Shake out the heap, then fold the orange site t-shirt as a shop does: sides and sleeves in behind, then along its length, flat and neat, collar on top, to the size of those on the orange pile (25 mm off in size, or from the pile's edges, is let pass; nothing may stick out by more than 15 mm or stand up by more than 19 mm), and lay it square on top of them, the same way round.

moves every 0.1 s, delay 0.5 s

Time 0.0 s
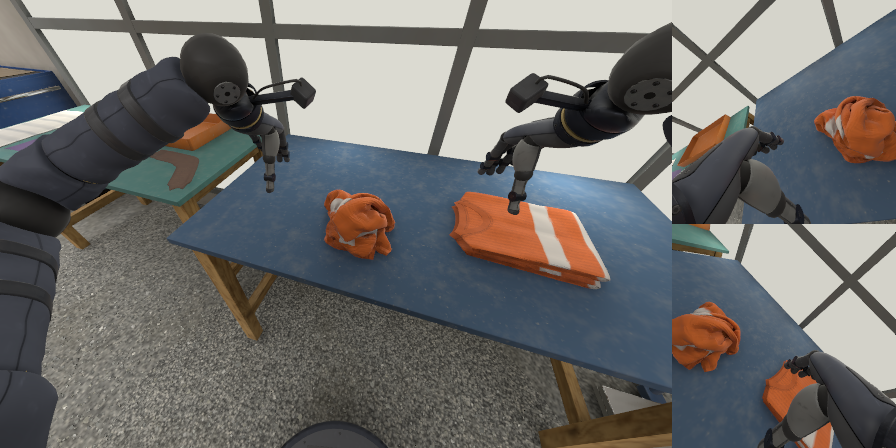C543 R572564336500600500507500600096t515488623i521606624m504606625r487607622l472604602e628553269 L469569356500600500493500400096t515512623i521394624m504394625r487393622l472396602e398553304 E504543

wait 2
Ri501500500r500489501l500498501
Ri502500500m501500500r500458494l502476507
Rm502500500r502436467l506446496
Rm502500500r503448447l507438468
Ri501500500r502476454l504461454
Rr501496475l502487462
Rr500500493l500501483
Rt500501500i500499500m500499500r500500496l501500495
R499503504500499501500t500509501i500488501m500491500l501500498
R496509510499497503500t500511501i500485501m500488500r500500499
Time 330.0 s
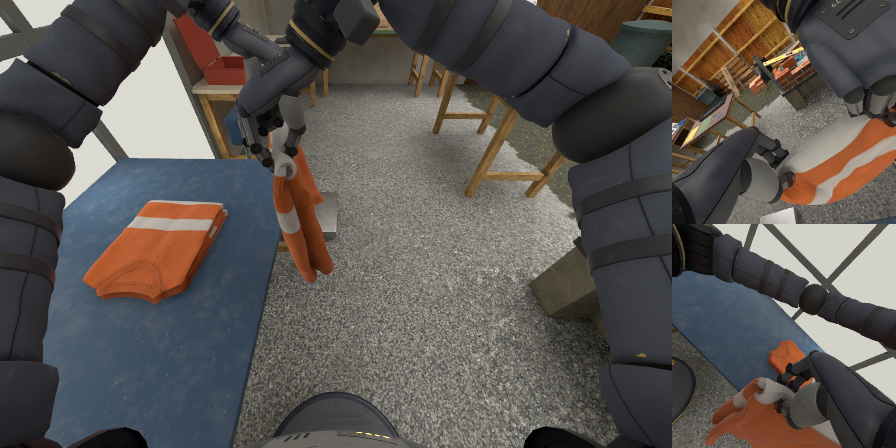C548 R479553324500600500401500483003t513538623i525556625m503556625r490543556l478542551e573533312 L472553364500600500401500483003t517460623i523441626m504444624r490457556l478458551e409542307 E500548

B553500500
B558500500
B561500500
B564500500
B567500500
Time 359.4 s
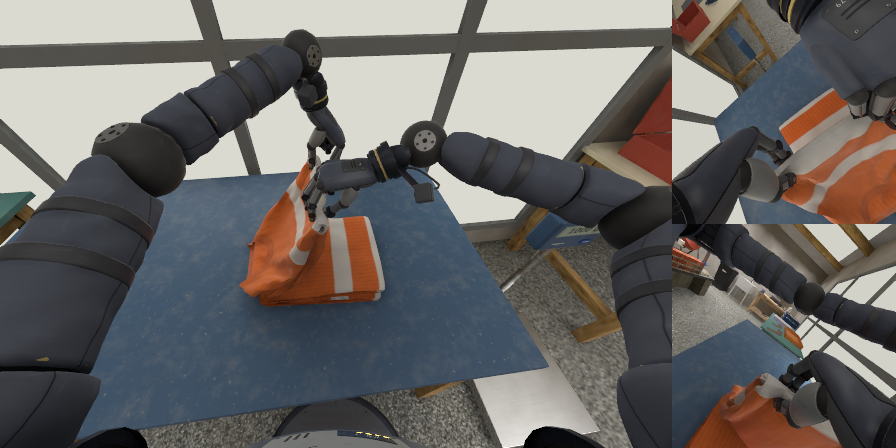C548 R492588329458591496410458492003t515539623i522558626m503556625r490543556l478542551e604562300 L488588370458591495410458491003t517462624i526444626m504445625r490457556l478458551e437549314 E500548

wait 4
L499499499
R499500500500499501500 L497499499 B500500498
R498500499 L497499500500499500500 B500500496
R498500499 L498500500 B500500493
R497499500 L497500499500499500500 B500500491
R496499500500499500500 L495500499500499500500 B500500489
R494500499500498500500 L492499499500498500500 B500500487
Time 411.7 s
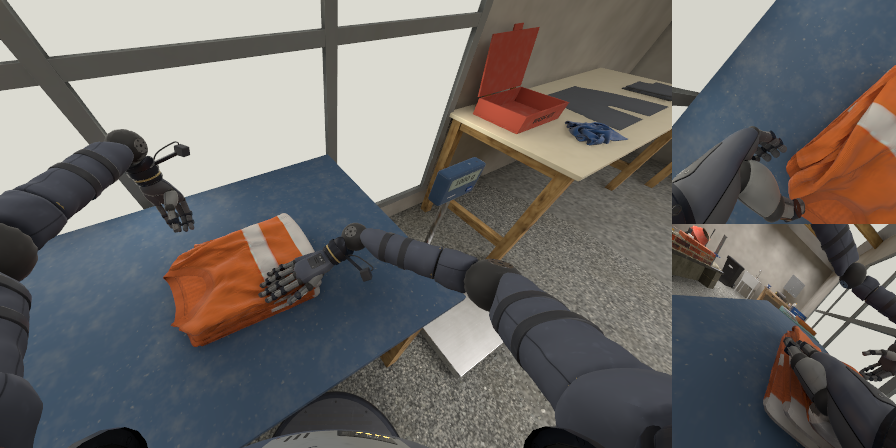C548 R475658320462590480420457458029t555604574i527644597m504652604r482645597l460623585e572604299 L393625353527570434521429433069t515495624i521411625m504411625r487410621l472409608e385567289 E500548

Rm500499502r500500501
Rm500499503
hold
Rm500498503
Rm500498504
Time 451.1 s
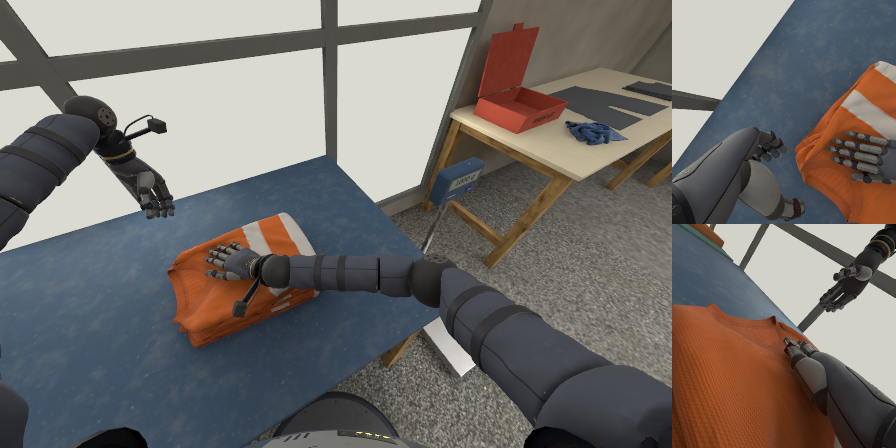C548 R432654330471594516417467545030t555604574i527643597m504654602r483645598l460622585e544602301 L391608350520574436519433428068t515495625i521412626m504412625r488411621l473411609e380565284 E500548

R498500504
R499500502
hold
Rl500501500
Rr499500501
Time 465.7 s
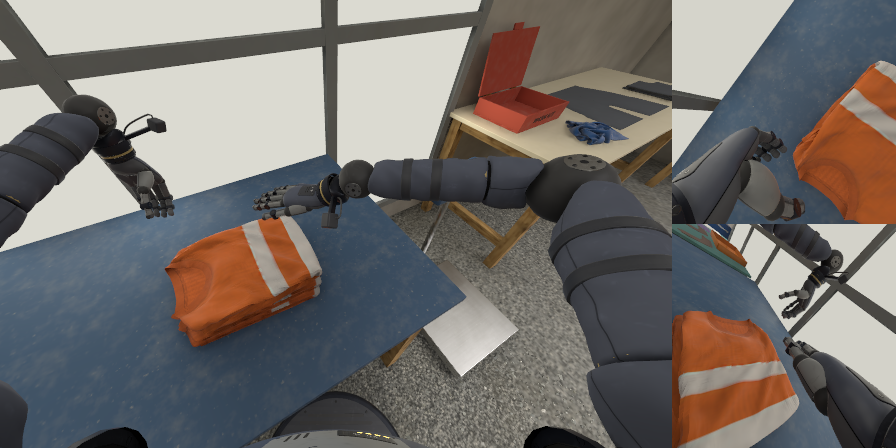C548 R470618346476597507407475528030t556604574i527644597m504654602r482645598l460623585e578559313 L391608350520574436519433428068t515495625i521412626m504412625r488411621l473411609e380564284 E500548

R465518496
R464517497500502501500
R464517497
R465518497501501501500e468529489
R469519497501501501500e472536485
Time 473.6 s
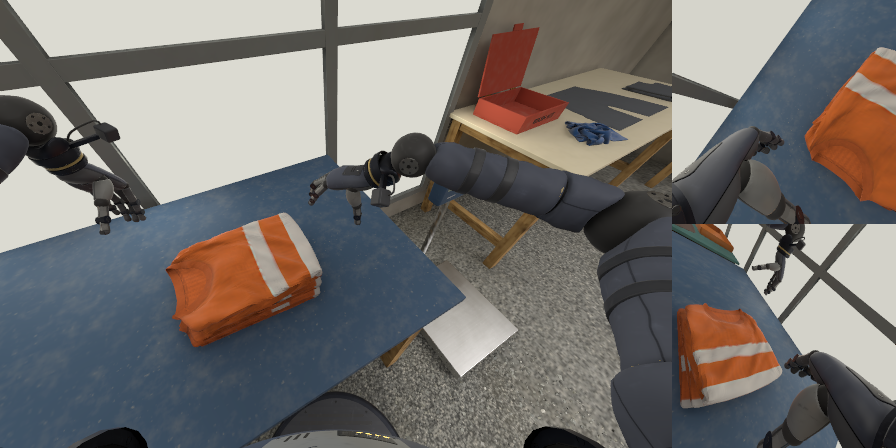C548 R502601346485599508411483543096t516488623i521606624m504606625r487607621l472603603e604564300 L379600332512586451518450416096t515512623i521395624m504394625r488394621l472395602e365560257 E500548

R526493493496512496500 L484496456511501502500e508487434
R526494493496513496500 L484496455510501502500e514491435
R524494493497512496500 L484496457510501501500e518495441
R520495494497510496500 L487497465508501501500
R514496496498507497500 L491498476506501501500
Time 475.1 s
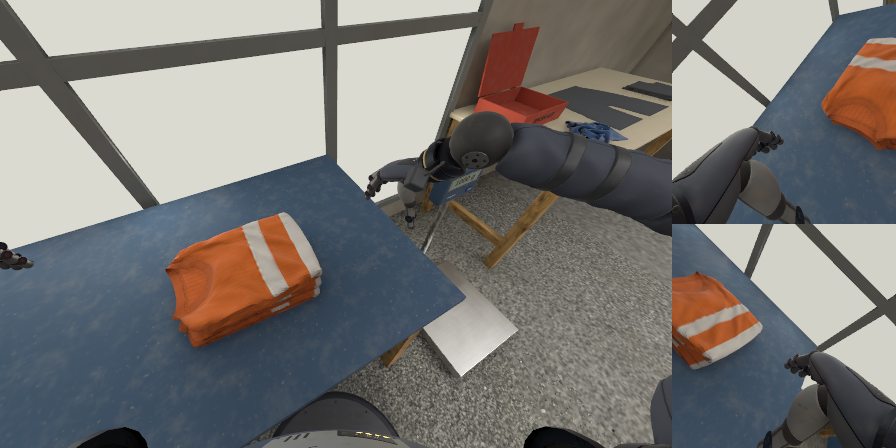C548 R528594339500600500436500577096t516488623i521606624m504606625r487607621l472603603e618554288 L361594290502599486516486402096t515512623i521394624m504394625r488393621l472395602e371549194 E500548

hold
hold
hold
hold
hold
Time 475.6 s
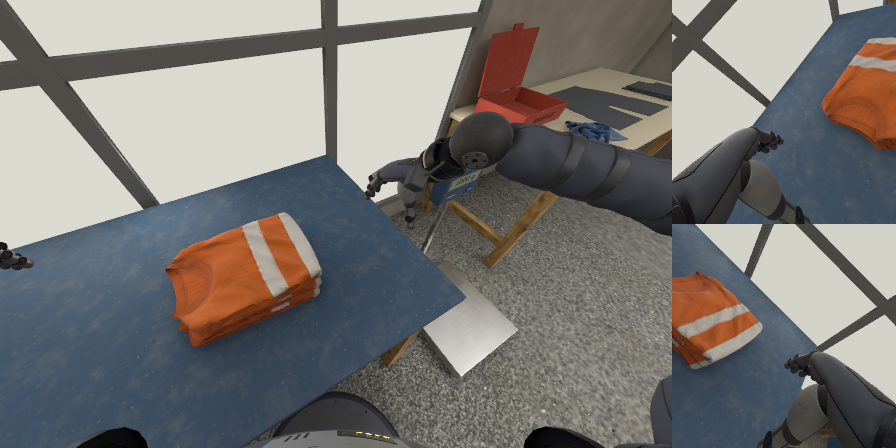C548 R528594339500600500436500577096t516488623i521606624m504606625r487607621l472603603e618554288 L361594290502599486516486402096t515512623i521394624m504394625r488393621l472395602e371549194 E500548

hold
hold
hold
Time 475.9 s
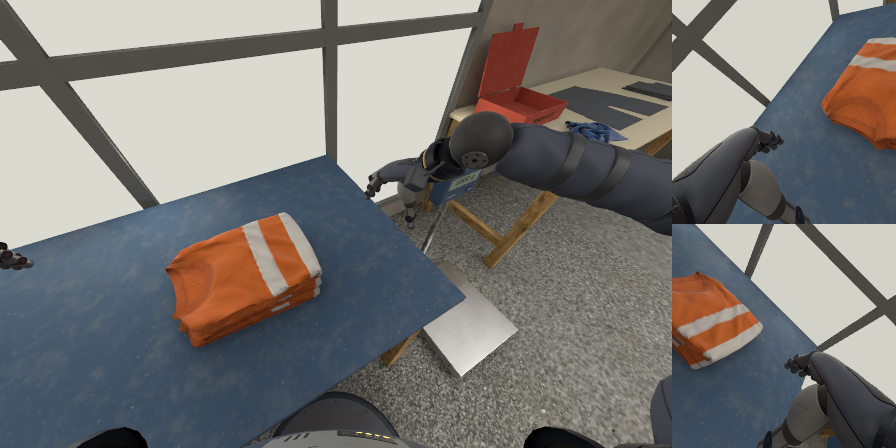C548 R528594339500600500436500577096t516488623i521606624m504606625r487607621l472603603e618554288 L361594290502599486516486402096t515512623i521394624m504394625r488393621l472395602e371549194 E500548

hold
hold
hold
hold
hold
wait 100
done
